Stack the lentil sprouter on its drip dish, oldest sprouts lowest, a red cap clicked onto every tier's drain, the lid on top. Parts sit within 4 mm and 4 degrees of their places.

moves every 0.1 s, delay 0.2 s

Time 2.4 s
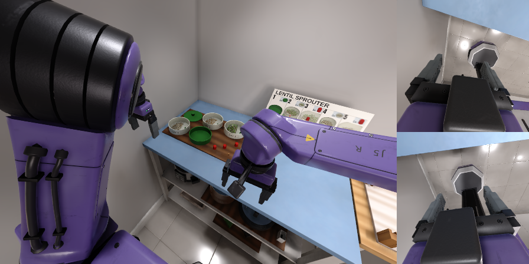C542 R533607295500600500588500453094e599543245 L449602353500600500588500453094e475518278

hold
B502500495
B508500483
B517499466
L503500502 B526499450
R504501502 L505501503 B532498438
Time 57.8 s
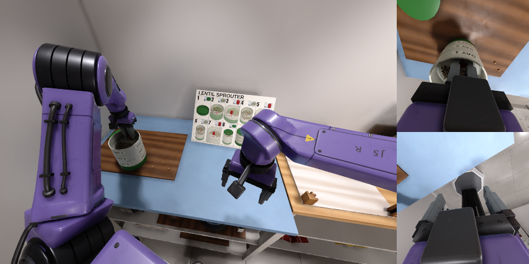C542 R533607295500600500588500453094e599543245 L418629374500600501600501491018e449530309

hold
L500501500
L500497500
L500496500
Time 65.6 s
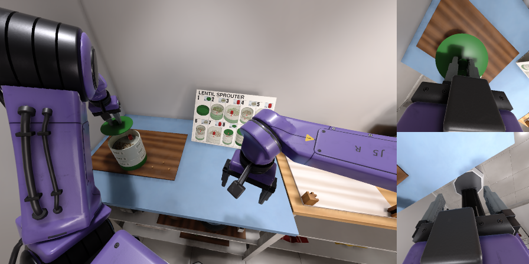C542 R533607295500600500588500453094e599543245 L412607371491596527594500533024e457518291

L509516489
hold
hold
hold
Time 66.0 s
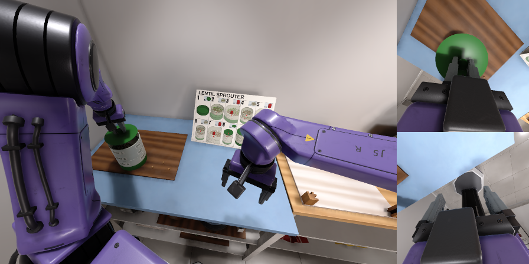C542 R533607295500600500588500453094e599543244 L417612364491596526595500533024e460517287

hold
hold
L500507501
L500514501
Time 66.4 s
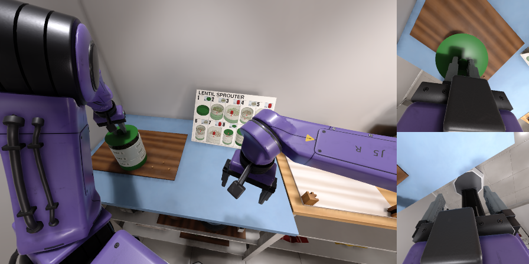C542 R533607295500600500588500453094e599543245 L417612364491596526595500533024e460517288

L500517501
L500514500
L500511500
L500509499e501503505
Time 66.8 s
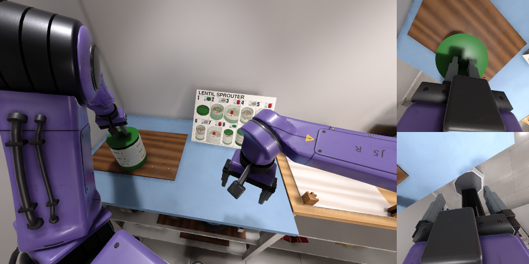C542 R533607295500600500588500453094e599543244 L417616365491596526595500533024e459518289

hold
hold
L500501500
hold
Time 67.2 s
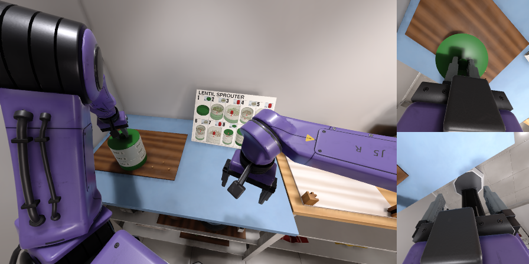C542 R533607295500600500588500453094e599543245 L417618365491596526595500533024e459519291

hold
L500501500500500500514
hold
hold
hold
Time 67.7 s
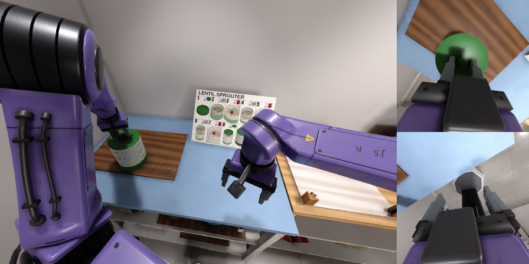C542 R533607295500600500588500453094e599543245 L417619365491596526595500533038e459519291

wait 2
L500488500
L500475500
L500457499
L501446497500500500503
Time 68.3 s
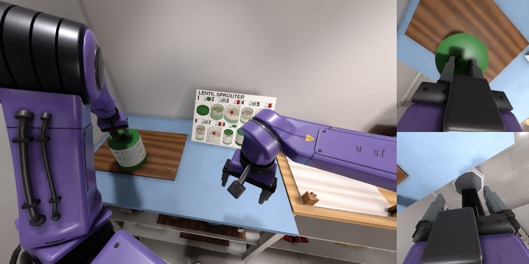C542 R533607295500600500588500453094e599543244 L417617365491596526595500533038e460518290

L501439495e517493477
L502440491500500500508e521496477
L506452481e523496473
L510471471500500500508
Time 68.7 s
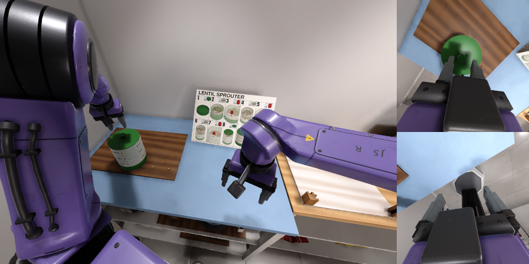C542 R533607295500600500588500453094e599543245 L417599364491596527595500533049e464516282

L512500465
L511524465499500500503
L509535472499500500500
L506533481
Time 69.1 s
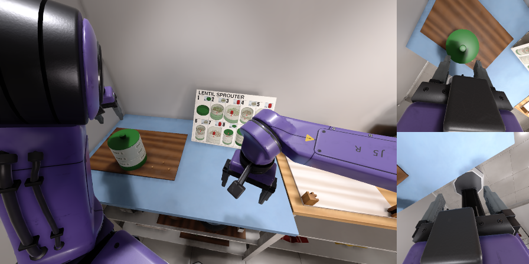C542 R533607295500600500588500453094e599543245 L420591355491596527595499533060e470514272

L503521489
hold
hold
hold
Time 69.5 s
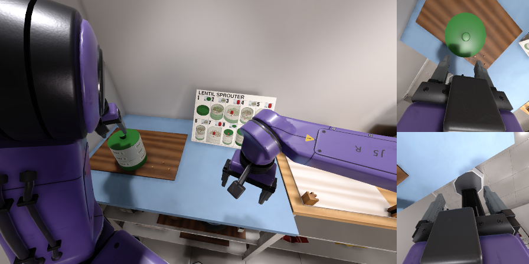C542 R533607295500600500588500453094e599543244 L422601348491596526595500533060e471514270

hold
hold
hold
hold
